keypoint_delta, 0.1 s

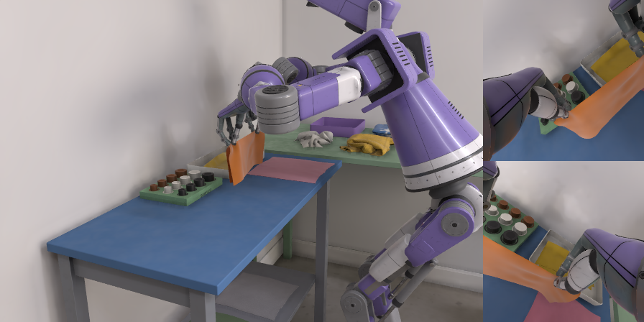R 31 318 1500, -1 100 0, -90 -1 43, 0, tips 15 31 124, 18 44 123, 6 45 63, -11 43 56. L -30 319 1346, 0 100 0, 87 0 -49, 0, tips 12 -47 124, 22 -55 127, 5 -61 123, -13 -51 122. Base. Camera 484, -1 27 96, 100 2 0

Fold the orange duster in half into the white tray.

R503493526499500501499500500t501515496i502489495m500500501r500500500 L505493525499500500499500501t504484494i498514495m500500500r500500500 B500500500
